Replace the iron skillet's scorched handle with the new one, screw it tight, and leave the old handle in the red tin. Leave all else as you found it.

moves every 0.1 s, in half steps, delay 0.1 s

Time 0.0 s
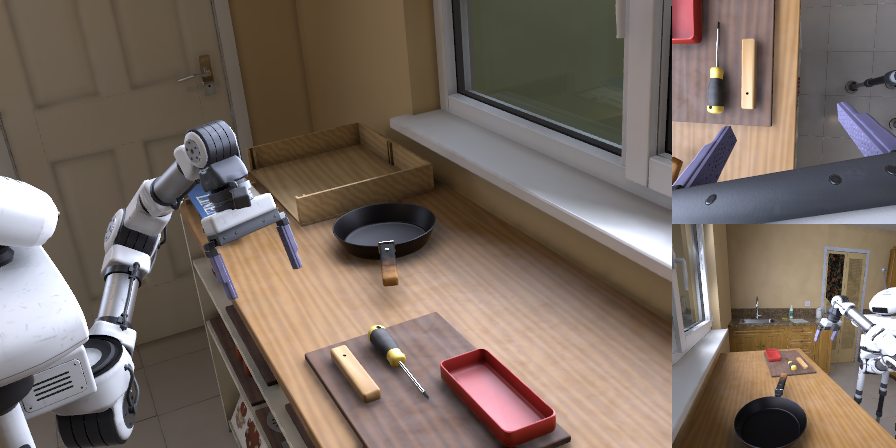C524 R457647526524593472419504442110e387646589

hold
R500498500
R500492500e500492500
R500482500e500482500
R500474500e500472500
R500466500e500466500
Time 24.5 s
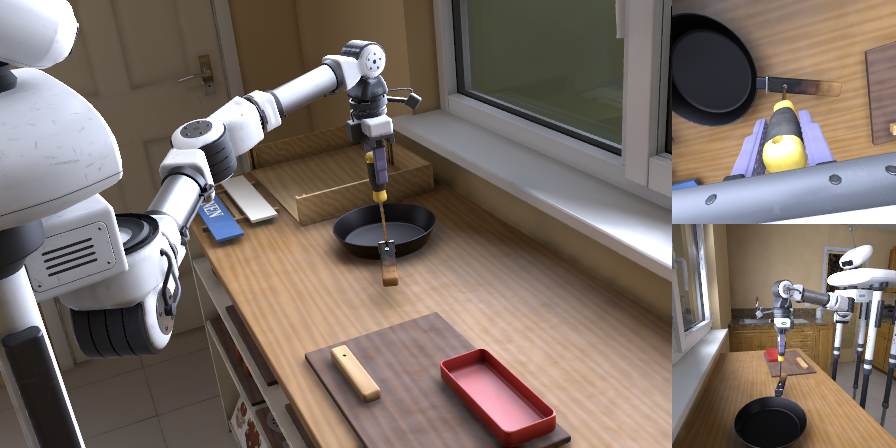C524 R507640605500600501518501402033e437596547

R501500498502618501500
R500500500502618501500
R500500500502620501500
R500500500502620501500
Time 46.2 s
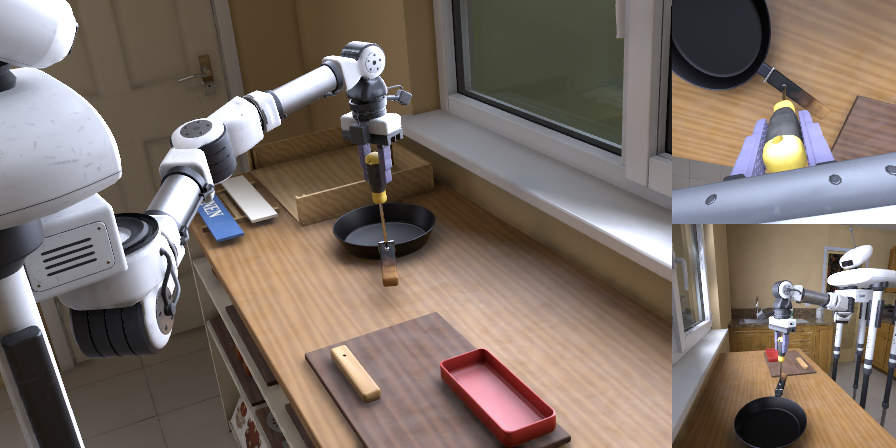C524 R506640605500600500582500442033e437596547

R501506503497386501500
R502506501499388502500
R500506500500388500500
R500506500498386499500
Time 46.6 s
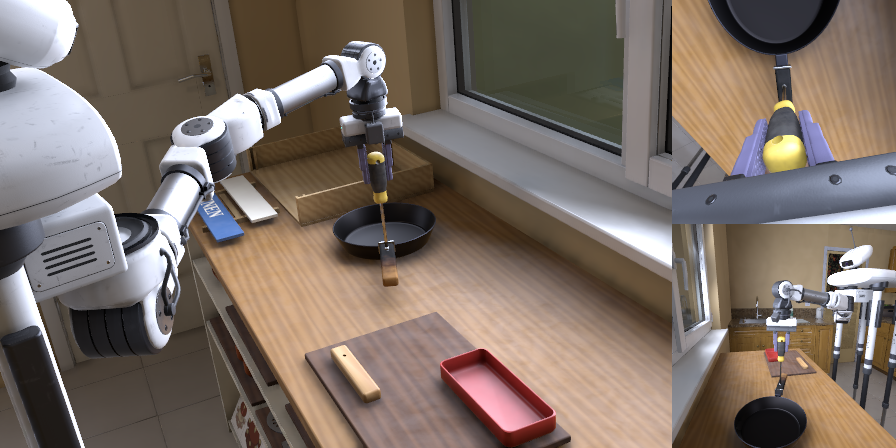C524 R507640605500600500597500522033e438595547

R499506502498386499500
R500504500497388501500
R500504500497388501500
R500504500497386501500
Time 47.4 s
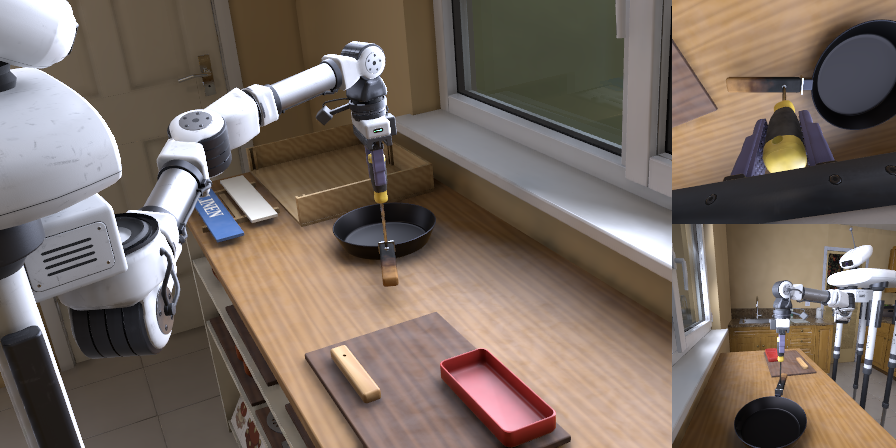C524 R506640604500600501473499596033e437592546

hold
hold
R501488498500504500505
R501472494498510499500
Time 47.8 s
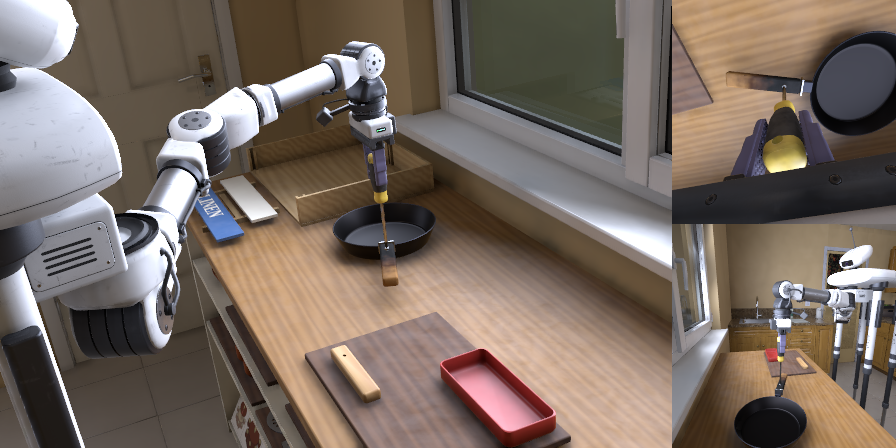C524 R506640604500600501469500595033e436592546

R499470481496530498500
R497480469495554497500
R497490455492576493500e469504506
R497496446491590491500e463514510
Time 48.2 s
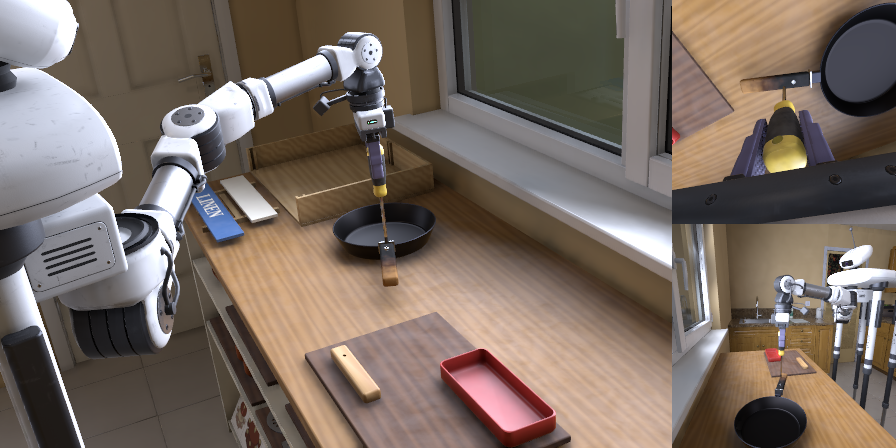C524 R506635599502600497499503600033e435590546

R497496442491598488500
R498494440492600486500
R498496440493600483500
R497498442494600478500
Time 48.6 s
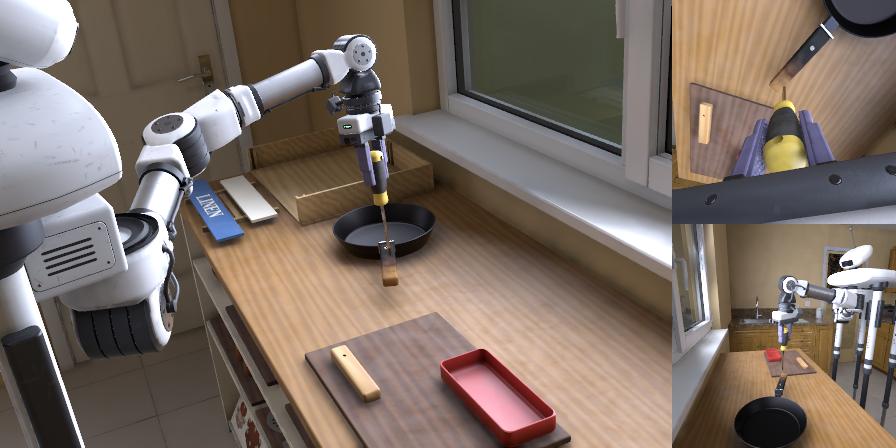C524 R506634586505599487567506574033e427593548

R496500441495600477500
R496502441495598475500
R497504442496598473500
R497504444497598471500e474518502
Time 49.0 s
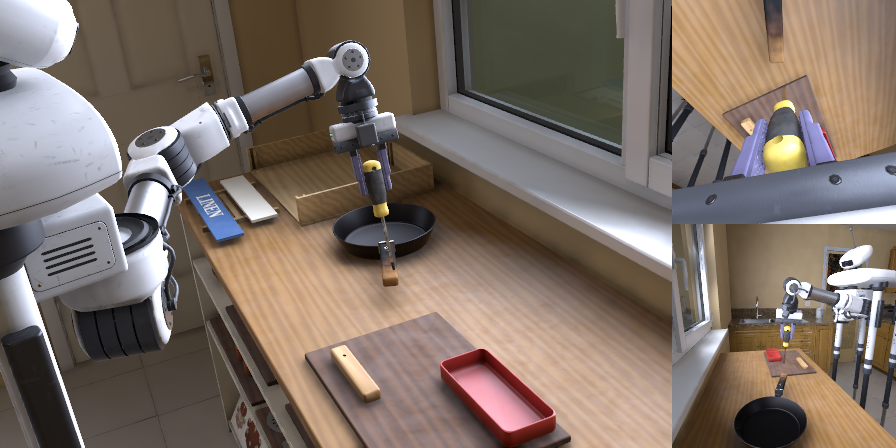C524 R505635574509597477599492508033e420598549

R497508444498598467500e474518502
R497508444498596465500e478536504
R498510444500594462500e476534503
R498514444501594460500e478530502
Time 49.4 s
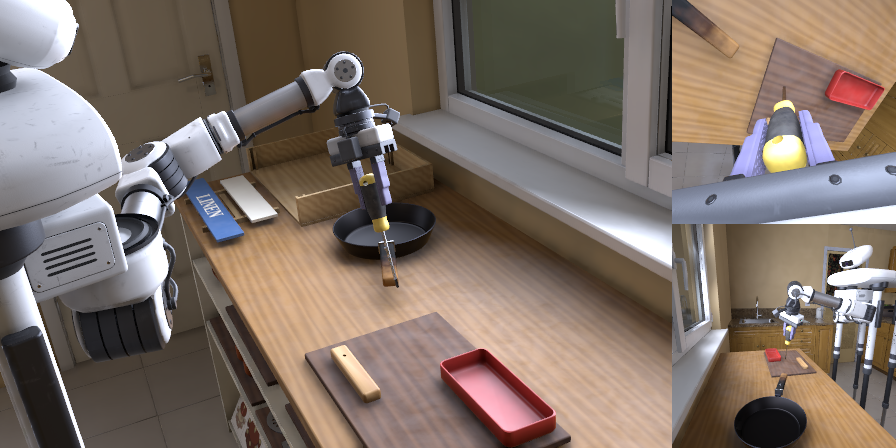C524 R504636561513594467574469440033e414604550

R497514444502594458500e483538502
R497516444503592456500
R498516444502590454500
R498516444504590450500e485548499
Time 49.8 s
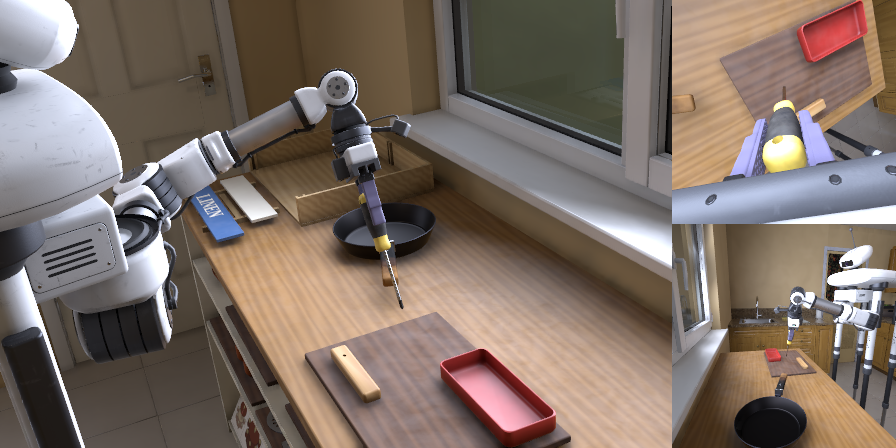C524 R504640548516589458506457410033e410613550

R497518446505588448500e486544497
R496520445506586447500e491558495
R498528444503582445500e498580492
R500536445499576443500e500590487
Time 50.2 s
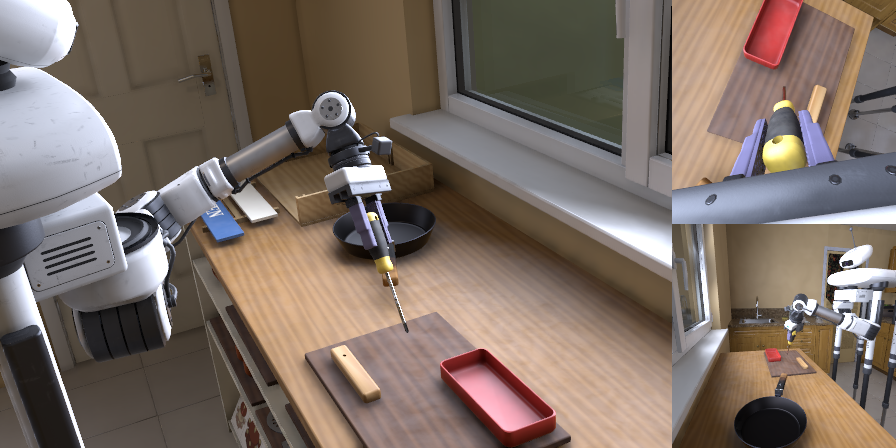C524 R503643538519584450442469425033e408625550

R502552451493560446500e496602478
R501568460485542453500e492608468
R504580472477524467500
R504582484472508480500
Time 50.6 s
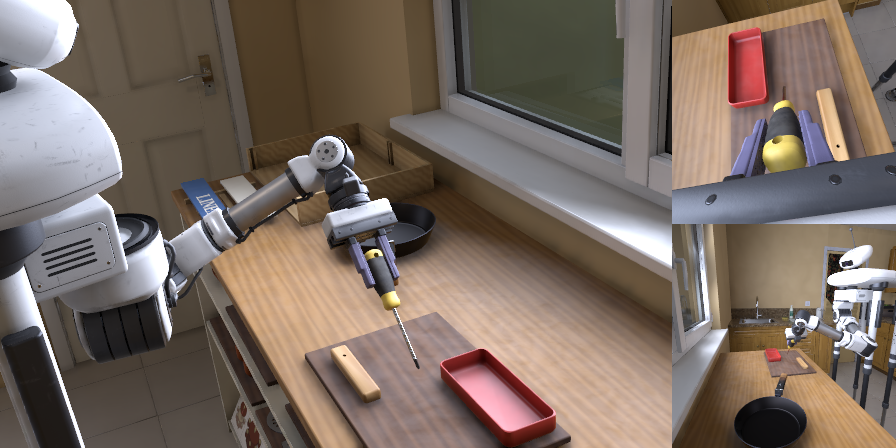C524 R503655527525572435408497461033e406647545

R502578496476502489500
R499570506485500494500
R494564515
R491562520499500502505
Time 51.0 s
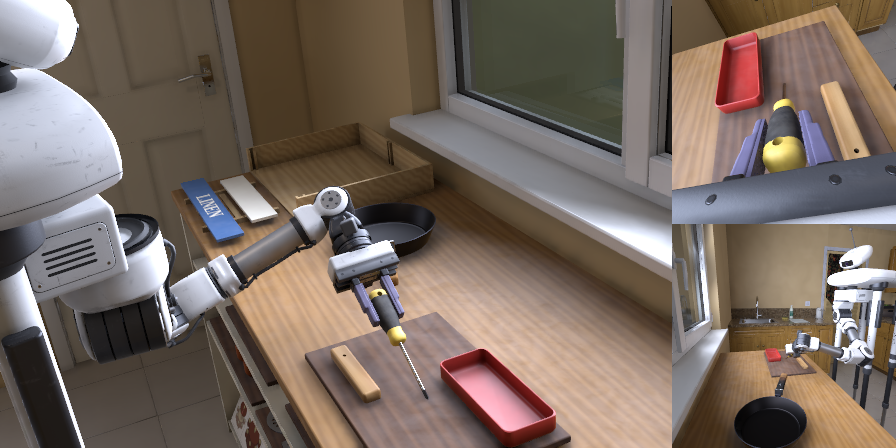C524 R503673525529555422406501465033e405663537

R494556519
R494550515502500501513
R496546512
R497538510
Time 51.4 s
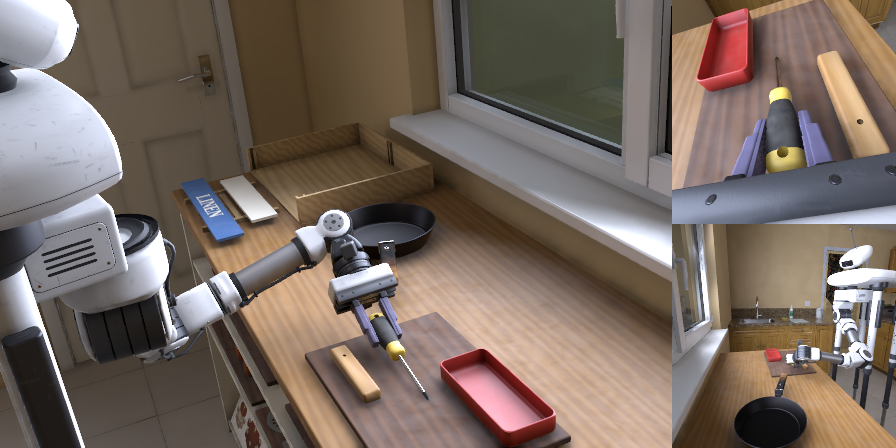C524 R502685529529555421406500466032e405667534

R499524506
hold
hold
hold
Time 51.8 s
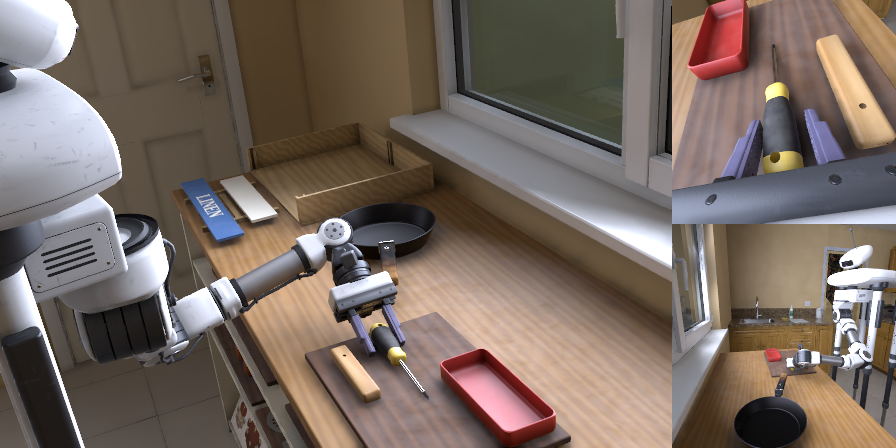C524 R502689530529555422406500466045e405669533

hold
hold
R499480506
R496456516504498502500
R495436529506490515500
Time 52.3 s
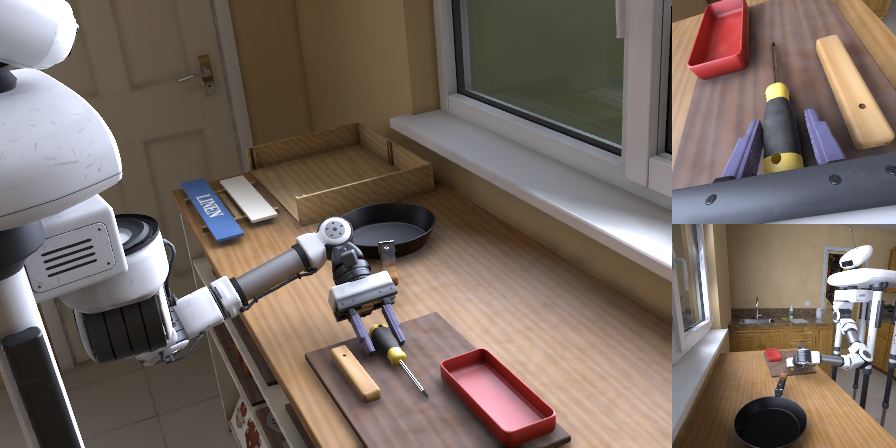C524 R502687530528556422406500466045e405668534

R497432539507478529500
R501444548511466542500
R505460550515456552500
R506466551515450552500
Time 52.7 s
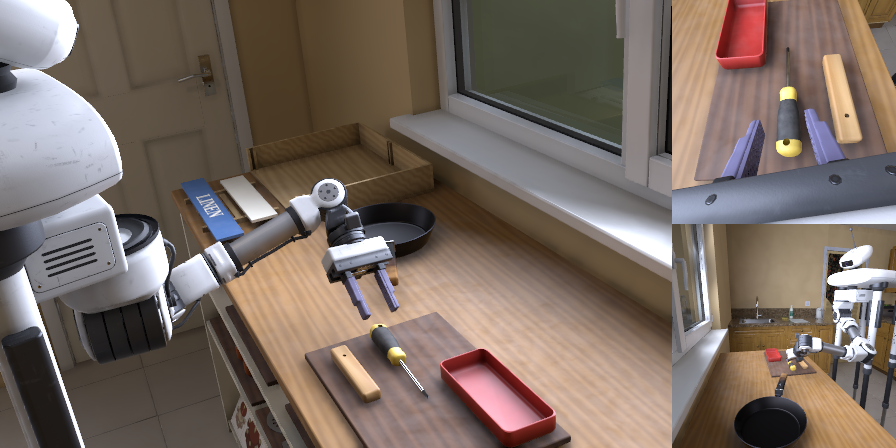C524 R501675538528564428412488455045e404655541

R507470549516446550500
R508472552518442546500
R507474554519440540500
R507478554519438536500
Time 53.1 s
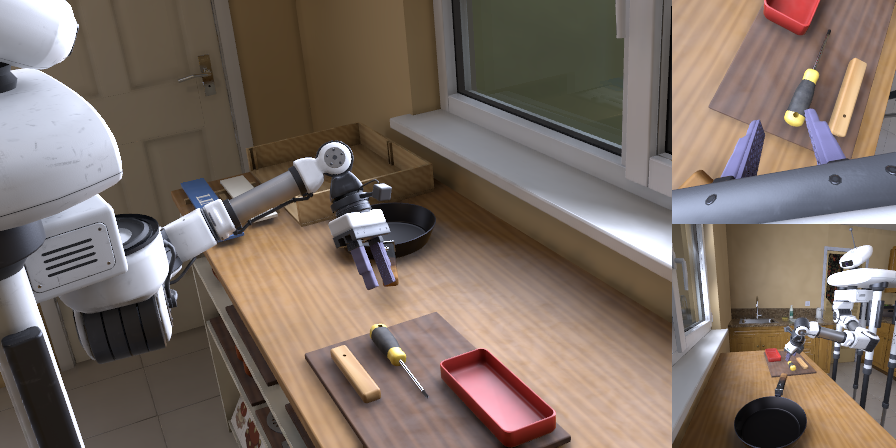C524 R503667551523584451451467419045e406637548

R507482554521436532500
R504486555521434528500
R503490556523432524503
R505494557524430520500
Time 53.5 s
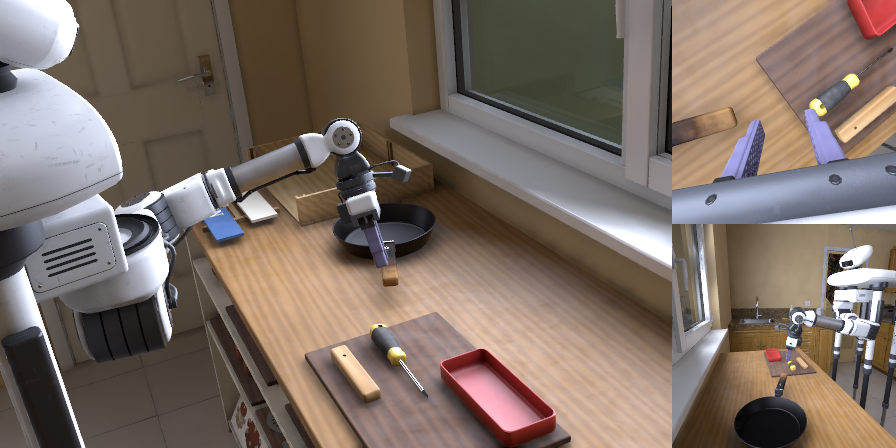C524 R504663563518596476503476403045e407623550

R507498558526430514504
R504504559527430510500e511474501
R503508561527430505500e515484501
R503514561530432500500
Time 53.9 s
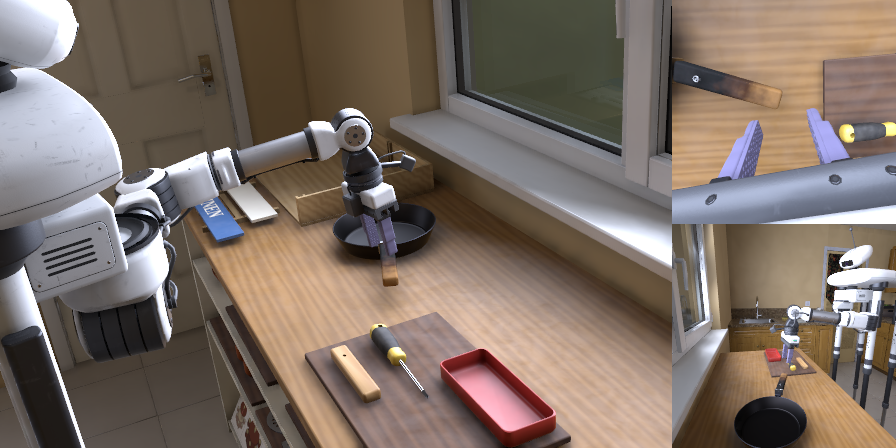C524 R505663576511599504554497416049e410614550

R505516562530432496504
R505514562530432491500
R503518561532434488500
R503518558532438483500
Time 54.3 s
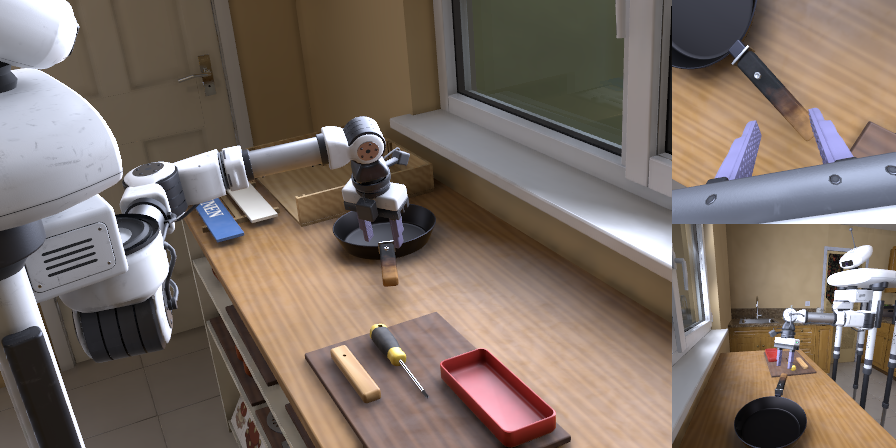C524 R506666590505595530589510455053e414612551

R503516554530444482500
R502512542525456484500
R501508528518470487503
R500504513510486494500
